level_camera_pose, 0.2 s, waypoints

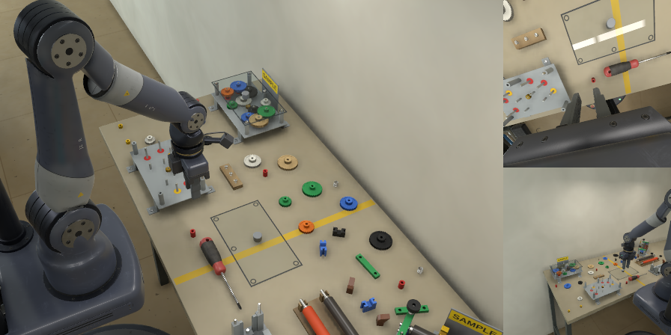R -141 943 901, -1 100 0, 44 0 -90, 25. Base. Camera 1907, 0 70 72, 100 1 0
R465736475499600500544500410025 B500500500

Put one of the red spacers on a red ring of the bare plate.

R464746472500600500544500410025
